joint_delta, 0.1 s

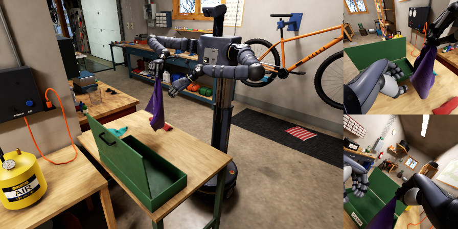R joints 103 50 -107 124 18 -46 91, 571 -78 527, 49 30 -82, 76 30 57, 0, tips 15 42 125, 22 51 126, 4 50 125, -13 47 122, -28 49 109. L joints 81 47 -89 116 50 -45 90, 537 36 438, -1 -57 -82, -99 9 -5, 27, tips 15 -26 125, 21 -68 125, 4 -67 125, -13 -68 121, -28 -70 109. Torso joints 936. Base. Camera 1371 953 926, -59 -66 -46, -74 68 -2

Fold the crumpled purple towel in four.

R501499500501500498500500t504533483i497481491m501491496r500501500l500501500 L502532509518512508498507t500504500i500496500m500496500r500496500l500496500 B500500500
